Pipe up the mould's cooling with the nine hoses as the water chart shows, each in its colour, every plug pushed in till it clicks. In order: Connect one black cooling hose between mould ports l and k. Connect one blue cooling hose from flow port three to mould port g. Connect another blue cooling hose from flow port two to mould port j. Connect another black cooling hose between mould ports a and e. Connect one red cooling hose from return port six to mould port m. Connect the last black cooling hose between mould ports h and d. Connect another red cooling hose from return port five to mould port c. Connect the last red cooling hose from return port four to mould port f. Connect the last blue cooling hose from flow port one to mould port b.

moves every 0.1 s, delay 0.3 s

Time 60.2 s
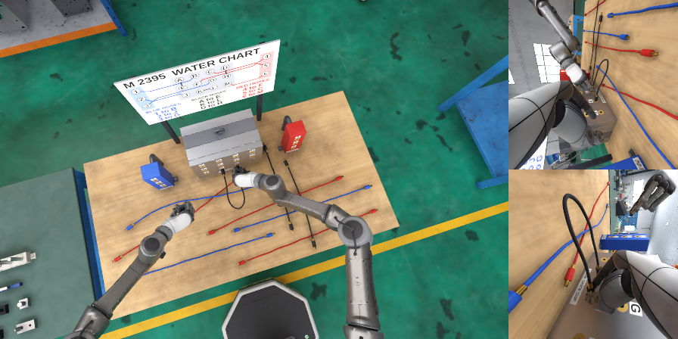C576 R486823330478566572404500471000t518545632i516569637m507549568r489546560e587755256 L430803286480567572404500473014t515471635i517428636m506453580r489457571e379735173

R498498499t503536479
R498497499t503536479
R498496498t503536478
Rt503536478
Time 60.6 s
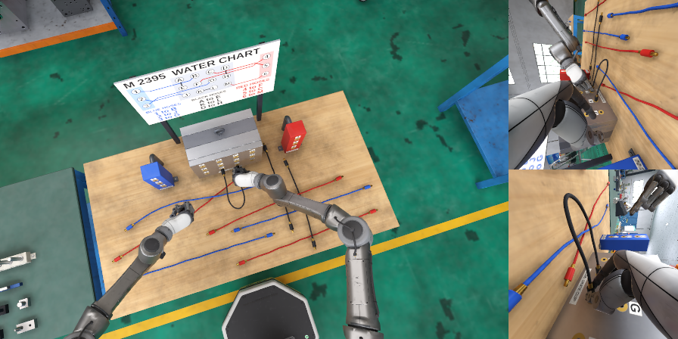C576 R486823330478566572404500471000t518545632i516569637m507549568r489546560e586755256 L430803286480567572404500473014t515471635i517428636m506453580r489457571e379735173

R500498498t503537478
R500498499t503537478
R499498500t503536479
R499498501t503536478
R499498502t503536478
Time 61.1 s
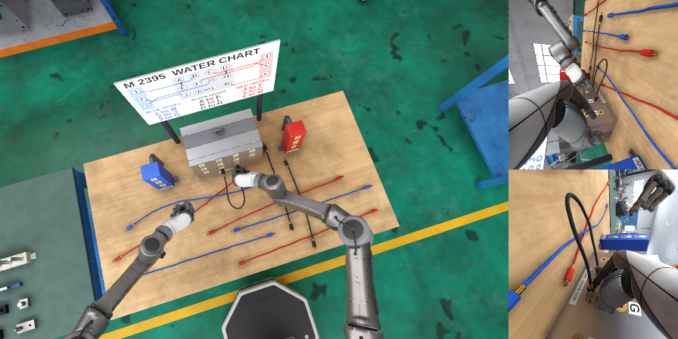C576 R486823329478566572404500471000t518545632i516569637m507549568r489546560e587755256 L430803286480567572404500473014t515471635i517428636m506453580r489457571e379735173

Rt503536479
Rt503536479
Rt503536479
R500499502t503536479
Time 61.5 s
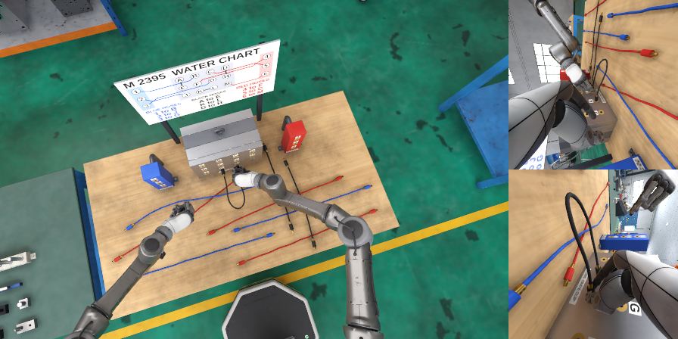C576 R486823330478566571404500471000t518545632i516569637m507549568r489546560e586755256 L430803286480567572404500473014t515471635i517428636m506453580r489457571e379735173

Rt503536479
Rt503536479
R500499501t503536479
Rt503536479
Rt503536479
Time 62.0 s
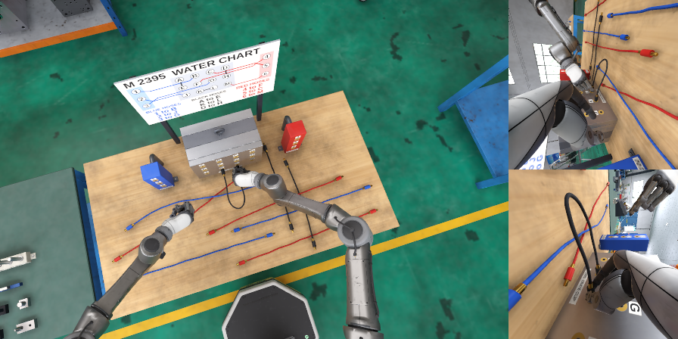C576 R486823330478566571405500470000t518545632i516569637m507549568r489546560e586755256 L430803286480567572404500473014t515471635i517428636m506453580r489457571e379735173

R500497500t502536479
R501496500t502536479
Rt502536479
R501496499t502536479
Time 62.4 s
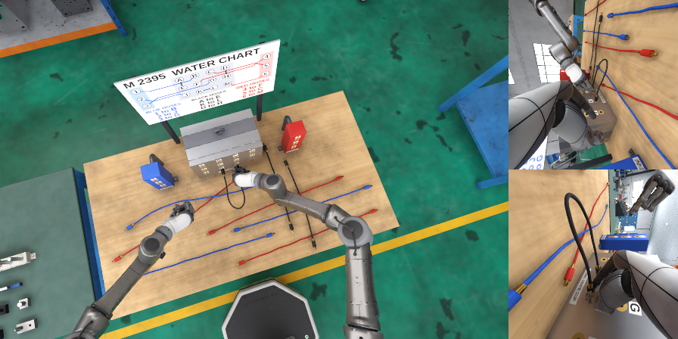C576 R486823330478566571404500470000t518545632i516569637m507549568r489546560e586755256 L430803286480567572404500473014t515471635i517428636m506453580r489457571e379735173

R502496499t502536479
R503496499t502536479
R503496498t502536479
R501498498t502536479i510448471
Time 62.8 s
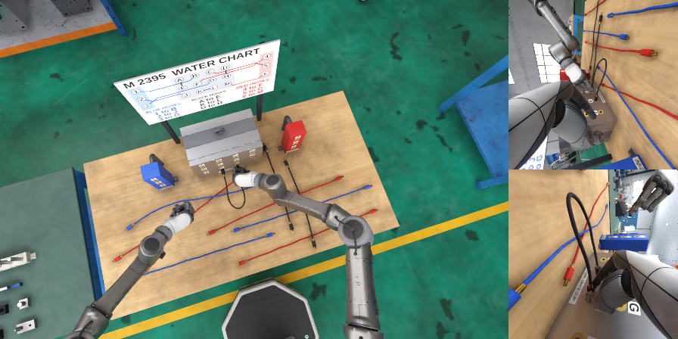C576 R486822330478567571404500470000t518545632i516569637m507549568r489546560e587754256 L429803286480567572404500473014t515471635i517428636m506453580r489457571e379735173

R500499500t502536479
R500498501t502536479
R500499502t503536479
Rt502536479
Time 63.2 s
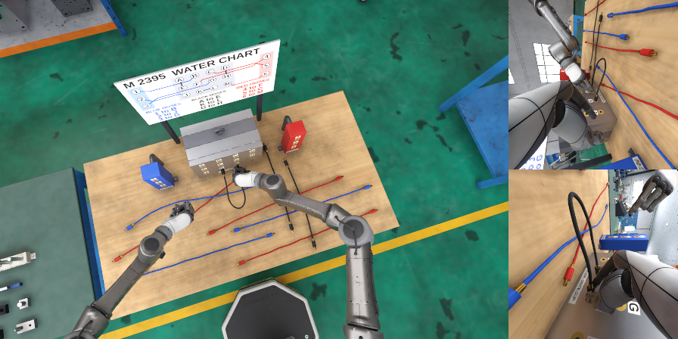C576 R486822330478566571405500470000t518545632i517569637m507549568r489546560e587754256 L429803286480567572404500473014t515471635i517428636m506453580r489457571e379734173

R501498502t502536479
Rt502536479
R501499502t502536479
Rt502536479
Rt502536479
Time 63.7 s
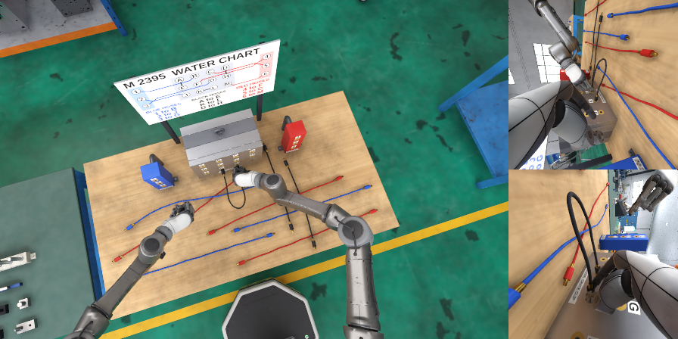C576 R486822330478567571405500470000t518545632i517570637m507549568r489546560e587754256 L430803286480567572404500473014t515471635i517428636m506453580r489457571e379735173

Rt502536479
R503499501t503536479
Rt503536479
R501499501t503536479
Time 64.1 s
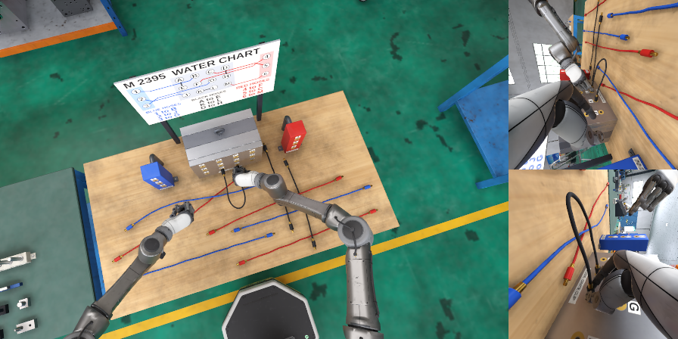C576 R486822330478567571405500470000t518545632i517570637m507549568r489546560e587754256 L429803286480567572404500473014t515471635i517428636m506453580r489457571e379735173

R501499501t503536479
R501499502t503536479
Rt503536479
Rt503536479
R503500502t503536479
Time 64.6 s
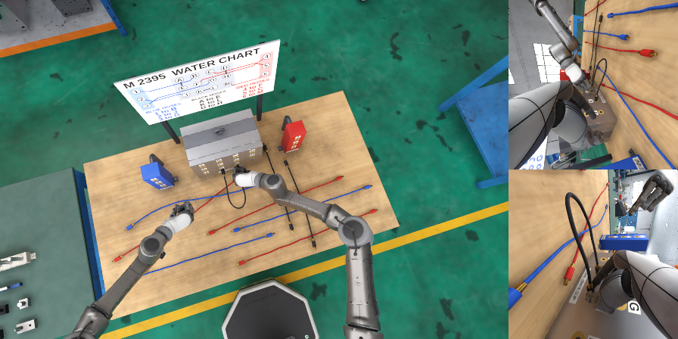C576 R486822330477566571405500470000t518545632i517570637m507549568r489546560e587755256 L429803286480567572404500473014t515471635i517428636m506453580r489457571e379735173

R504501502t503536479
R504501501t503536479
R504502500t503535479
R504501501t503535479
R503499501t503535479
R502499502t503535479
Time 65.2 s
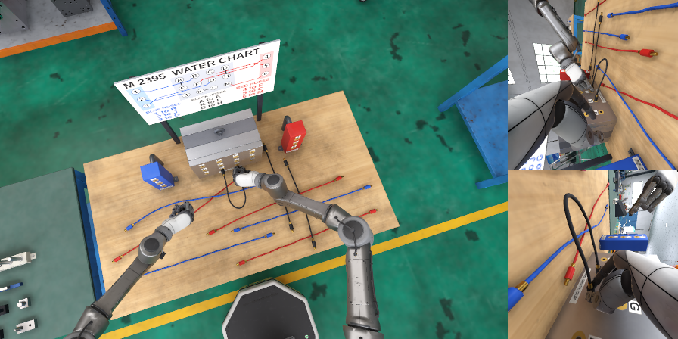C576 R486823330477566571405500470000t518546632i517570637m507549568r489546560e587755256 L429803286480567572404500473014t515471635i517428636m506453580r489457571e379735173

Rt503535479
R501500502t503535479
Rt503535479
R503501502t503535479
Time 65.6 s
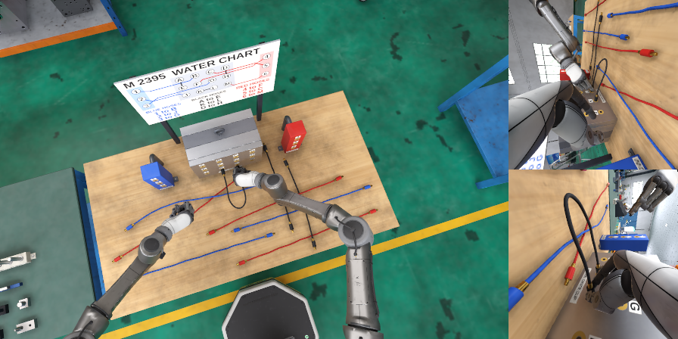C576 R486823330477566571405500470000t518546632i517570637m507549568r489546560e587755256 L429803286480567572404500473014t515471635i517428636m506453580r489457571e379735173

R503502501t503535479
R503503501t503535479
R503503500t503535479
Rt503535479
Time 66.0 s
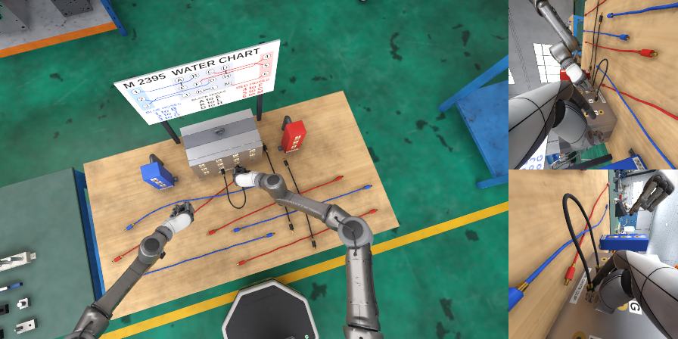C576 R486823330477566571405500470000t518546632i517570637m507549568r489546560e587755256 L429803286480567572404500473014t515471635i517428636m506453580r489457571e379735173

R502501501t503535479
Rt503535479
R501501502t503535479
R501500502t503535479
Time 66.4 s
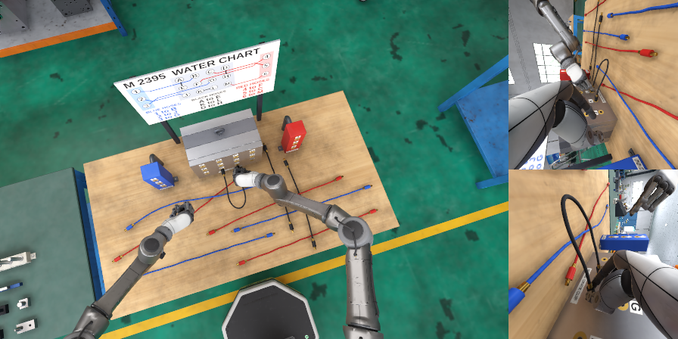C576 R486823330477566571405500470000t518546632i517570637m507549568r489546560e587756256 L429803286480567572404500473014t515471635i517428636m506453580r489457571e379735173

R501500502t503535479
R501502502t503535479
R501503500t503535479
R501504500t503535479
Rt503535479
Rt503535479
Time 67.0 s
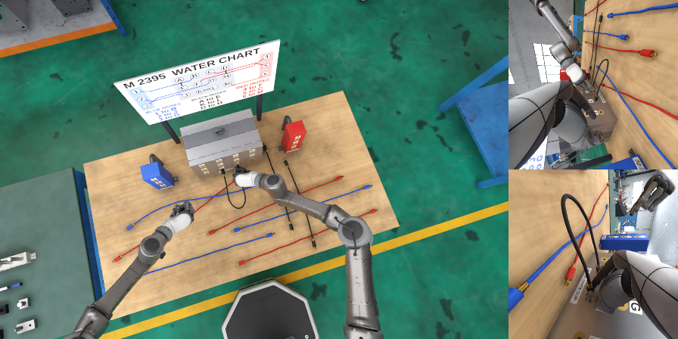C576 R486823330477566571405500470000t518545632i517570637m507549568r489546560e587756256 L430803286480567572404500473014t515471635i517428636m506453580r489457571e379735173

Rt503535479
Rt503535479
Rt503535479
R501501502498500499500t503535479
R502498506495500498500t503535479
R501498508493501497500t503535479
